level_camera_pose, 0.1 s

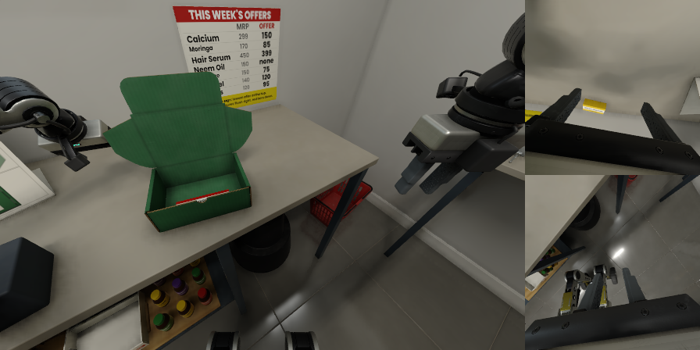R 266 217 212, 0 100 7, 100 0 1, 35. L -428 281 396, -18 84 50, -94 0 -34, 104. Base. Head 0 42. Camera 364, 0 67 74, 100 0 0
R567554303500600507600500501035 L393570349482584550406500466104 B500500500 E500500

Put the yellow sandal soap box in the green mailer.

L392572365480579558406500467104
